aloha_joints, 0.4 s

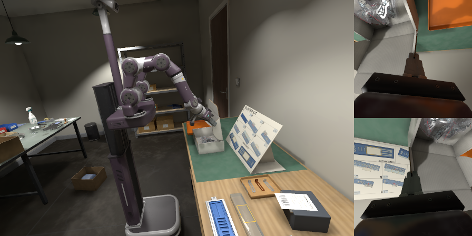R joints 2 11 65 81 -43 -24 17, 531 -141 218, 63 25 -73, -43 90 -6, 2. L joints 2 12 66 80 -44 -23 18, 530 145 212, 62 -25 -74, 43 90 6, 2. Torso joints 887. Base. Camera 304 -1129 618, 0 95 -32, 99 -3 -11
[0.037, 0.202, 1.150, 1.401, -0.759, -0.409, 0.311, 0.02, 0.028, 0.199, 1.129, 1.422, -0.742, -0.413, 0.301, 0.02, 0.887, 0.000, 0.000, 0.000]

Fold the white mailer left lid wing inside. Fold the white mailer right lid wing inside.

[-0.118, 0.005, 1.451, 1.302, -0.008, -0.444, -0.039, 0.00, -0.128, 0.060, 1.337, 1.398, 0.001, -0.480, -0.041, 0.00, 0.882, 0.000, 0.000, 0.000]
